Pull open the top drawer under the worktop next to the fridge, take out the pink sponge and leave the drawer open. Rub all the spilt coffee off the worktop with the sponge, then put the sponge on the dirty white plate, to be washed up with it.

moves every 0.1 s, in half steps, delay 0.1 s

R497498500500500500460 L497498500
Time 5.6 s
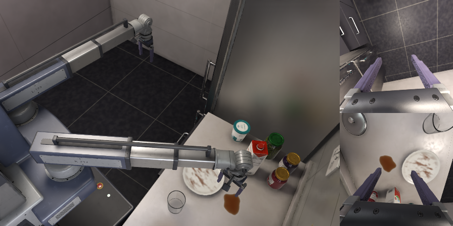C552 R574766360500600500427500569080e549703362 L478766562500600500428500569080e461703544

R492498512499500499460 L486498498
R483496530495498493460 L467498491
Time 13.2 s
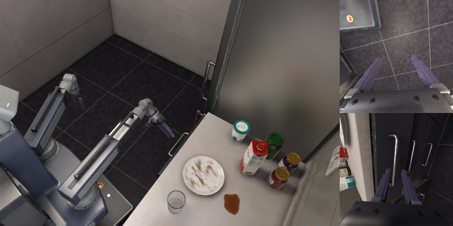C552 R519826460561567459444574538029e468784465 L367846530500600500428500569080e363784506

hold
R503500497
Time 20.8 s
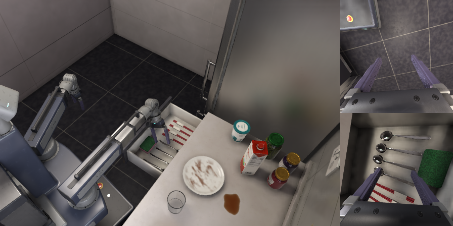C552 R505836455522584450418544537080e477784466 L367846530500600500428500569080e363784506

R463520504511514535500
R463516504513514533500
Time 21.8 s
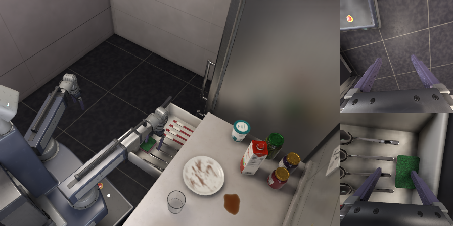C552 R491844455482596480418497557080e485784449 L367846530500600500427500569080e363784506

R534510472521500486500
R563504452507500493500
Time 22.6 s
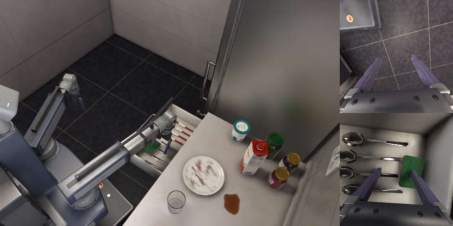C552 R500842449476593471418496557080e497784450 L368846530500600500428500569080e363784506

hold
R500498500500500500500
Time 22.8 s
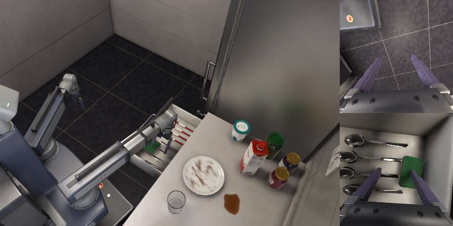C552 R500842449476592470418497557080e497784450 L367846530500600500428500569080e363784506

hold
hold
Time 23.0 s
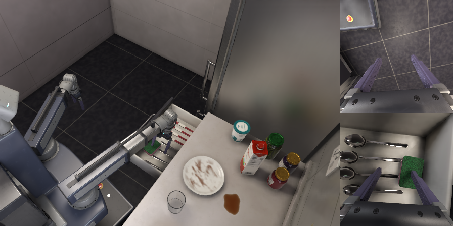C552 R500842449476592470418497557080e497784450 L367846530500600500428500569080e363784506

R482498505503506503500
R464498513506512505500
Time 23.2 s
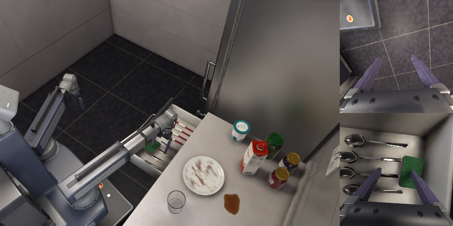C552 R499842449475592471419496558080e497784450 L367846530500600500428500569080e363784506

R451500515509516505500
R454502514511516502500
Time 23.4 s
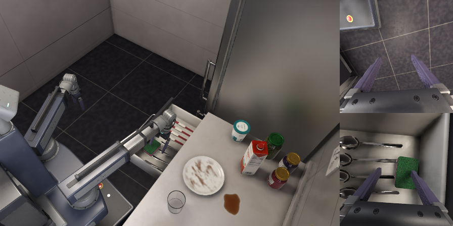C552 R494842451472593475422493562080e494784449 L367846530500600500427500569080e363784506

R466508510515510495500
R482512505519504488500
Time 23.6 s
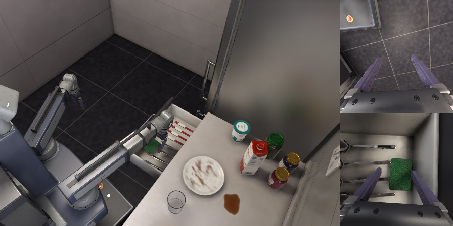C552 R491843452471594480425491565080e491784446 L367846530500600500427500569080e363784506

R493516502525502482500
R499516501529500478500
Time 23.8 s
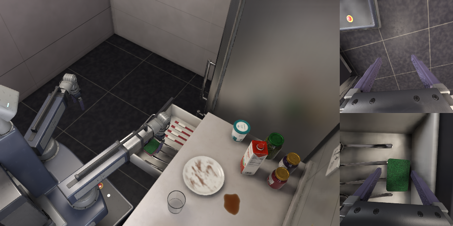C552 R490844452477597488424490565080e486784442 L367846530500600500428500569080e363784506

R500512500530500473500
R501506501530500473500
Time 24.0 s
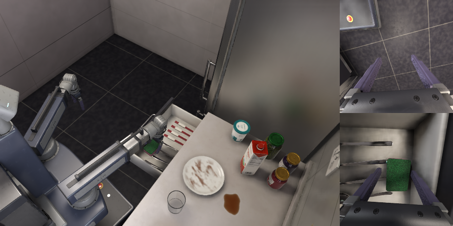C552 R490846452485599498423489563080e481784436 L367846530500600500428500569080e363784506

R503500500529500475500
R503496500527500476500
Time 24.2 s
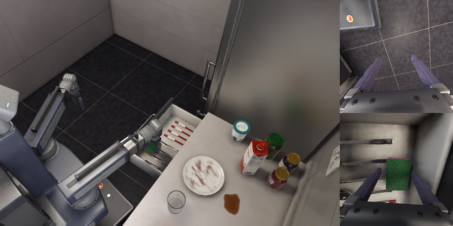C552 R490846452494599509422490562080e476784430 L367846530500600500428500569080e363784506

R501494499522500479500
R500492500516500485500
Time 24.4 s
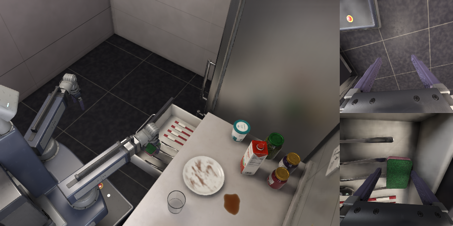C552 R490845452501599517422490562080e471784424 L367846530500600500428500569080e363784506

R501496501508500491500
R501498501
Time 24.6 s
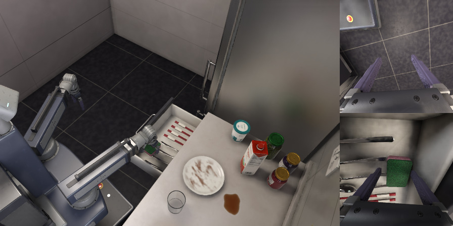C552 R490845452504598520421491561080e469784422 L367846530500600500428500569080e363784506

hold
hold
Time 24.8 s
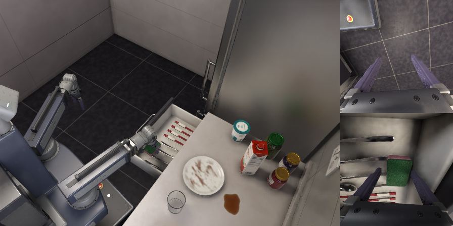C552 R490845452505598520421491561080e469784423 L367846530500600500428500569080e363784506

L500500500
R500506500e500508497 L500506500e500508500
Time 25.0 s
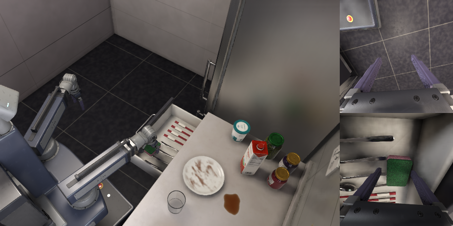C552 R490845452505598520421491561080e469784423 L367846530500600500428500569080e363784506

R500516500e500518497 L500516500e500518500
R500520500e500522497 L500520500e500522500
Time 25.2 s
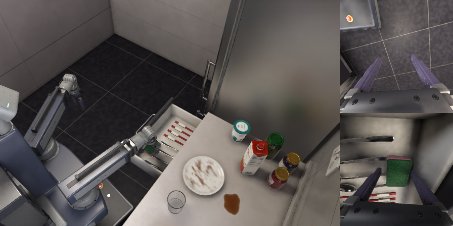C552 R490846452505598520421491561080e469785422 L367848530500600500428500569080e363785506

R500514500e500516497 L501514499e500516500
hold
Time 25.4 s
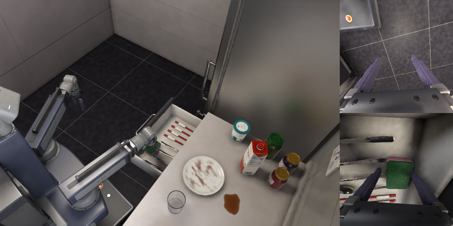C552 R490848452505598520421491561080e469787422 L367850530500600500427500569080e363787506

hold
hold
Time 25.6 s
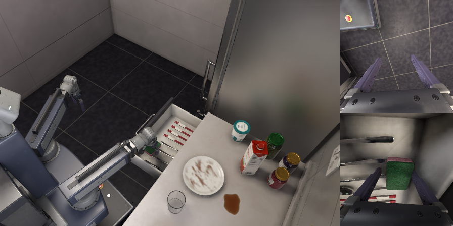C552 R490848452505598520421491561080e469787422 L368850530500600500427500569080e363787506

R507500501494502492500
R516500504490504485460
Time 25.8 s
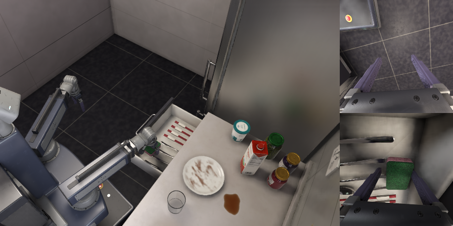C552 R490848452506598519422493562080e468787423 L368850530500600500427500569080e363787506

R514500502490504488460
R507500501494502495460
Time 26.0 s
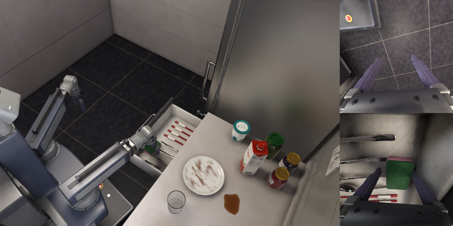C552 R492848453512598515422499563075e467787425 L368850530500600500427500569080e363787506

R503500500499502499460
R500498500500500500460
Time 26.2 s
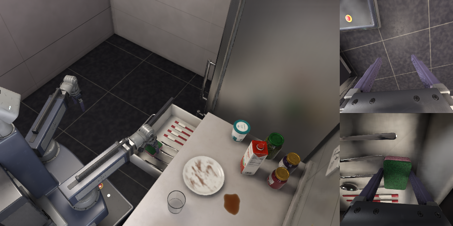C552 R492848453512598514423500563063e467787426 L368850530500600500428500569080e364787506

R500498500500500500490
R500500500500500500490
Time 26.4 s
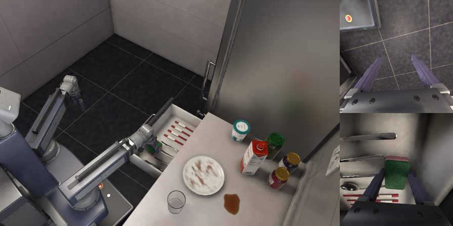C552 R492848453512598515423500563053e467787426 L368850530500600500428500569080e364787506

R500500500500500500490
R500500500500500500490
